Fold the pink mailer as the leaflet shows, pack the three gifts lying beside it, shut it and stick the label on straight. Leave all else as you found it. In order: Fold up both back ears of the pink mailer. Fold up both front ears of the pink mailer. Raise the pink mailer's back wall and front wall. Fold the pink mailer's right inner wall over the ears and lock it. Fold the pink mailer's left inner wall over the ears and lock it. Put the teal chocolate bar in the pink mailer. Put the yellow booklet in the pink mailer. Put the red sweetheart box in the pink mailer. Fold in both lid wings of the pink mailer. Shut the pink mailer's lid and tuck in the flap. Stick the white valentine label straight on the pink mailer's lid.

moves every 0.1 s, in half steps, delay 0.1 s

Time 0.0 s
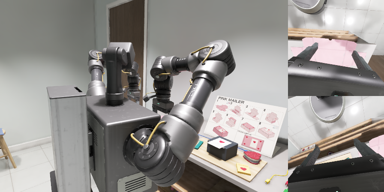C511 R530577456500600500450500586110e568496407 L489587560500600500449500586110e431502541

hold
R500498500 L500498500
R500492500e500492500 L500492500e500492500
R500484500e500484500 L500484500e500484500
R500474498e500474500 L500474498e500474500
R500468498e500466500 L500466498e500468500
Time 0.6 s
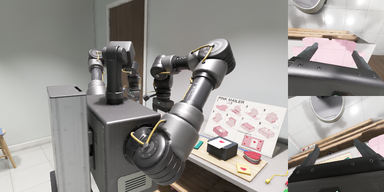C511 R530575456500600500449500586110e568494407 L489585560500600500449500586110e431500541

R500460498e500460500 L500460498e500460500
R500452500e500456500 L500452500e500456498
R500446500e498452496 L500446500e500450496
R500448500e498452496 L500448500e500452496
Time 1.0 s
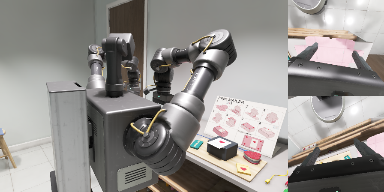C511 R530566456500600500449500586110e568484406 L489576560500600500449500586110e431490540

R500454500e498454498 L500454498e500456500
R500458500e500456500 L500458500e500458502
R500458500e500458502 L500458500e500456502
R500456500e502456502 L500456500e500456500
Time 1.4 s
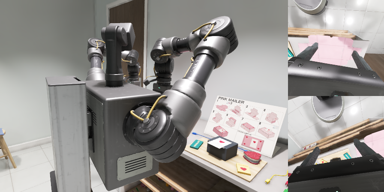C511 R530556456500600500449500586110e568475406 L489566560500600500449500586110e431481540

R500454500e500454500 L500454498e500454500
R500454498e500454500 L500452498e500454500
R500452498e500454498 L500452500e500454498
R500454498e500456498 L500454500e500456500
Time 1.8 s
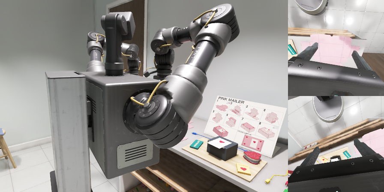C511 R530547456500600500449500586110e568466406 L489557560500600500449500586110e431471540

R500458500e500456500 L500458500e500456500
R500460500e502458502 L500458500e500456502
R500456500e500456502 L500456500e500456500
R500454500e500456500 L500454500e500456500
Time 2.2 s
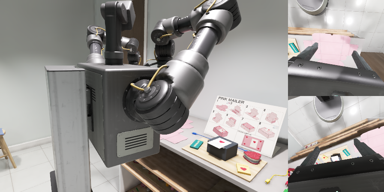C511 R530538456500600500449500586110e568457406 L489548560500600500449500586110e431462540

R500456500e500456500 L500456498e500456500
R500456498e500454500 L500454498e500454500
R500452498e500452500 L500452500e500452500
R500452500e500452500 L500452500e500452500
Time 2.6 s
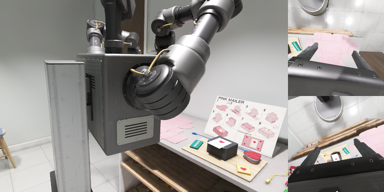C511 R530529456500600500449500586110e568447406 L489539560500600500449500586110e431453540

R500452500e500454500 L500452500e500454500
R502456500e500456500 L500456498e500456500
R500456500e500458500 L500458498e500458500
R500456500e500456500 L500456500e500456500
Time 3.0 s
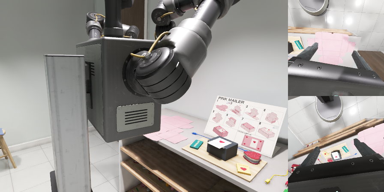C511 R530520456500600500449500586110e568438406 L489530560500600500449500586110e431444540

R500458498e500456500 L500456500e500456502
R500458498e500456500 L500456500e500456500
R500456500e500456500 L500456498e500456500
R500454500e500456500 L500454500e500456500
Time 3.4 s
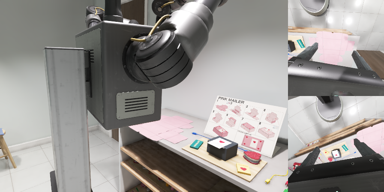C511 R530511456500600500449500586110e568429406 L489521560500600500449500586110e431435540

R500454500e500456500 L500456500e500456500
R500458498e500458500 L502458500e500458500
R500460498e500460500 L500460498e500458500
R500464500e502460502 L500462498e500460502
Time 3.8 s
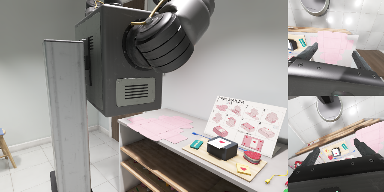C511 R530502456500600500449500586110e568421406 L489512560500600500449500586110e431427540

R500470500e504466506 L500470500e500464506
R500480500e504476504 L500480500e500476506
R500488500e502486502 L500488500e500486502
hold
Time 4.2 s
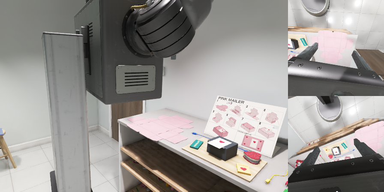C511 R530497456500600500450500586110e568416407 L489507560500600500449500586110e431422541

hold
hold
B500500501
B501500506
B501500514
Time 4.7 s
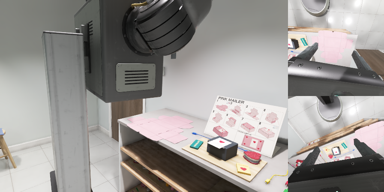C511 R530497456500600500449500586110e568415407 L489506560500600500449500586110e431421541

B502500522
B502500528
L496500500 B503500535
L496500500 B503500541
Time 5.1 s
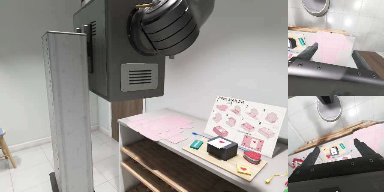C511 R527497460500600500444500583110e569415413 L480506561500600500444500583110e424421538

B504500548
B505500554
B505500559
R498500502 L498500500 B505500564
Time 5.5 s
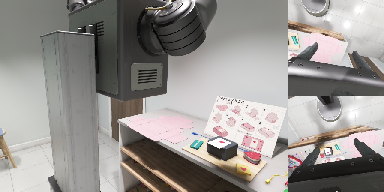C511 R520496468500600500433500574110e568415428 L458506562500600500433500574110e406421531

B506500569
B507500572
B507500575
B507500579
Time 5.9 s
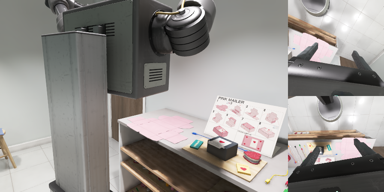C511 R507497479500600500419500559110e562415449 L427506558500600500419500559110e383421517

B507501582
B507501583
B507501583
B507501582
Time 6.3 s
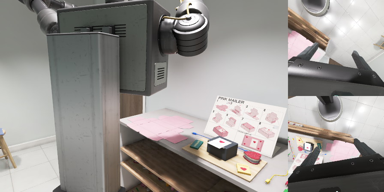C511 R490497487500600500407500537110e550415472 L393506544500600500407500537110e360421493

B507501582
B507501580
B507501578
B506501576
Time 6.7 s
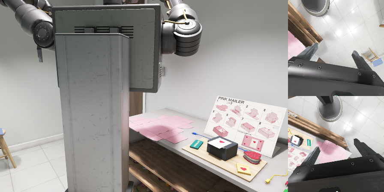C511 R470497491500600500401500513110e533415492 L363506522500600500401500513110e343421464

B506501573
B506501568
B506501565
B505501559
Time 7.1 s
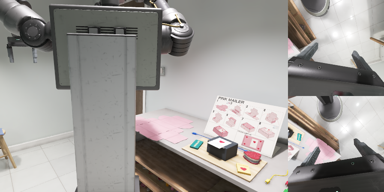C511 R453497490500600500400500490110e514415505 L341506496500600500400500490110e335421436

B504501554
B504501547
B503501542
B503501535
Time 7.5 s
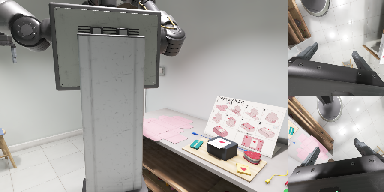C511 R440497487500600500404500473110e497415512 L329506474500600500404500473110e333421414

L502498502 B502501528
R504500502 B502501521
L502500504 B501501514
L504500504 B500501507
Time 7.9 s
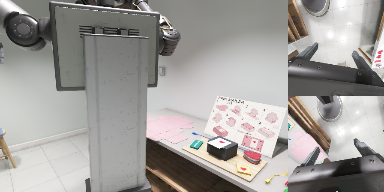C511 R434497485500600500406500465110e489415515 L324506462500600500406500465110e334421402

B504501502
B514501500
B526500498
B537500495
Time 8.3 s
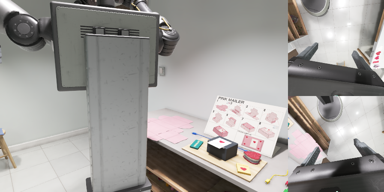C511 R432496486500600501407500463110e484415521 L323506461500600501407500463110e332421405

B547500495
B555500495
B559499495
B562499496
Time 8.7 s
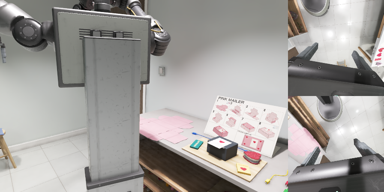C511 R423497508500600500407500463110e476415542 L314506484500600500407500463110e323421427

B563499498
B562499499
B557499500
B549499500
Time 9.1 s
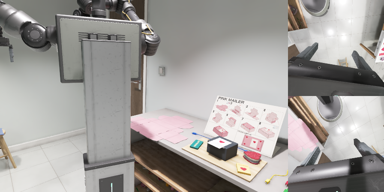C511 R415496531500600500407500464110e469415562 L305506507500600500407500463110e315421447

L502498496 B541499501
B531500501
R506496490 B519500502
B507500500
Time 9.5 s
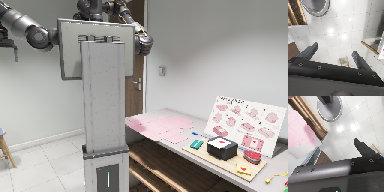C511 R407497550500600500407500464110e462415579 L298507526500600499407500463110e309421464

B501500495
B501500487
B503499476
B504499466
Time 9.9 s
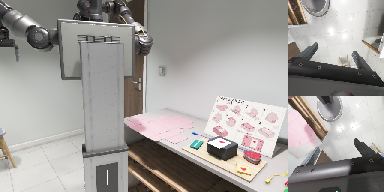C511 R408496550500600500406500465110e463415581 L298506528500600500406500465110e308421469

L500502512 B505499457
R502502508 L502500510 B506499449
B507499442
R506498496 B508499436
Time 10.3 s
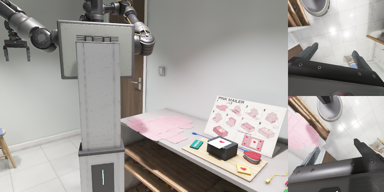C511 R416497559500600500403500478110e475415580 L304507551500600500403500478110e306421490

L504498498 B509499431
B509499426
B510499423
L502500504 B510499422
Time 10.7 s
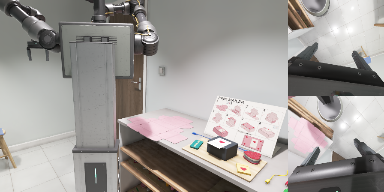C511 R434496568500600500400500502110e499415575 L324506588500600500400500502110e312421533

B510499421
B509499422
B509499425
B509499426
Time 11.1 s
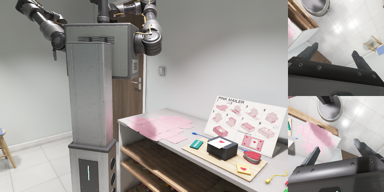C511 R452497574500600500403500523110e514415568 L348507616500600500403500523110e323421561

B508499431
B508499437
B507499443
B506499451
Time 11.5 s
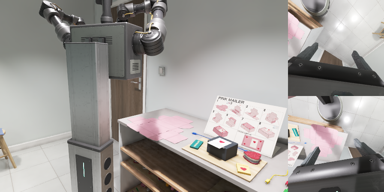C511 R470496575500600500410500543110e530415556 L378506639500600500410500543110e341421590

L498498496 B505499458
L496498496 B504499468
B503499476
R496500500 L496500498 B501499486
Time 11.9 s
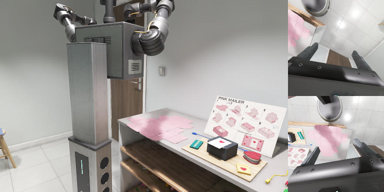C511 R481496573500600500416500555110e538415547 L398506649500600500416500555110e355421606

L496500498
hold
L496500498
hold
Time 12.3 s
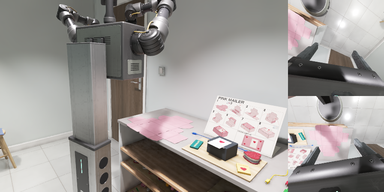C511 R483497573500600500418500557110e539415545 L402506650500600500418500557110e358421608

hold
B500500500
L500500500
L494504498500498498500
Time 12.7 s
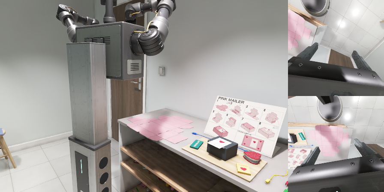C511 R483497573500600500418500557110e539415545 L402506650500600500418500557110e358421608

L488508498498494496500
L482516499496488496500
L476522499496484494500
L474532497494480492500
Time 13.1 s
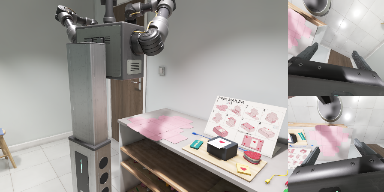C511 R483496573500600500418500557110e539415545 L399508650502600499415502553110e355423608

L470540495492476488500
L470550491490474488500
L470560487488472486500
L473570483486470486500
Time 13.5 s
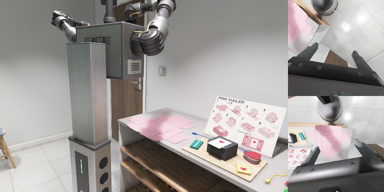C511 R483497573500600500418500557110e539415545 L393517649511599493408513536110e344437607

L483582479481470485500
L495592472478470485500
L507600466476472485500
L521606465476474485500e478618511
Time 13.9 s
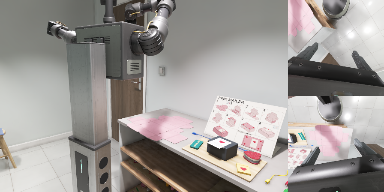C511 R483496573500600500418500557110e539415545 L390532645522596485405525517110e337451608

L539608471476476485500e489630516
L557610476478480485500
L573612478478484487500e521636523
L591610475478488487500e537634527
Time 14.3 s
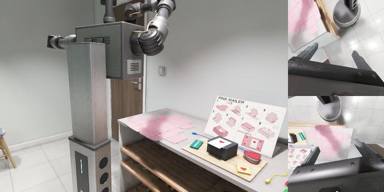C511 R483496573500600500418500557110e539415545 L397554639536589474407536495110e334476611

L613604470480494489500e557626536
L625604462480498495500e575620540
L633602460484504499500e593612543
L637600456490510500500e607602543
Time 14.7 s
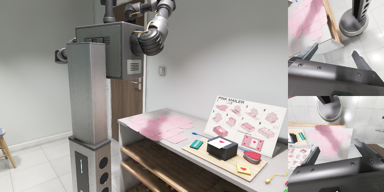C511 R483497573500600500418500557110e539415545 L418576633544581463410542484110e345503618

L637592452494514504500e619588540
L640582447498518506500e631574538
L638572448502522508500e641558536
L630560450506524510500e645542531
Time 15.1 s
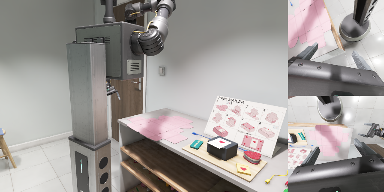C511 R483496573500600500418500557110e539415545 L446595623539580454408539490110e369521626

L622550450512526512500e647528525
L615538456516528511500e645512519
L605530463520528511500e643500513
L597524473524528511500e638490508
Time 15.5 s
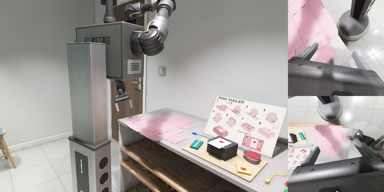C511 R483497573500600500418500557110e539415545 L471606614524585453406532510110e399528632

L585518481526526509500e630482502
L580510489528526509500e622472496
L572504496530524507500e612470490
L564500502530522507500e602468487
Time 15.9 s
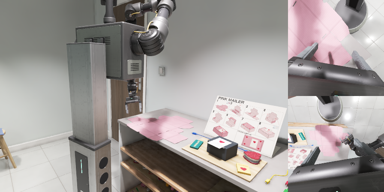C511 R483496573500600500418500557110e539415545 L491610609508594468408520535110e431523632

L556496506530520505500e588468485
L550494510528518505500e578466484
L544492513524516503500e567472482
L538490513522512501500e556474484
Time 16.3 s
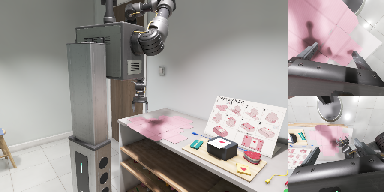C511 R483496573500600500418500557110e539415545 L501609611502599485413509548110e445518629

L530490511518510501500e544478487
L522492509514508502500e532484489
L516494505510506500500e522490491
L508496504
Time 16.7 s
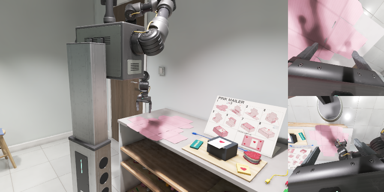C511 R483497573500600500418500557110e539416545 L508608613500600498417501556110e454513626

hold
hold
hold
R506510498500508500493e504498494 L500508498500500500484
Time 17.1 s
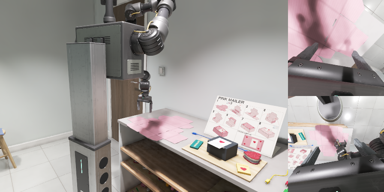C511 R483497573500600500418500557110e539415545 L509607614500600500418500557110e455513626

R514524496500518500472e508498494 L500514498500500500460
R528546493500532500500e524514503 L500522498
R540562491500546500460 L500524500500500500460
R548578488500556500468 L500528500500500502460
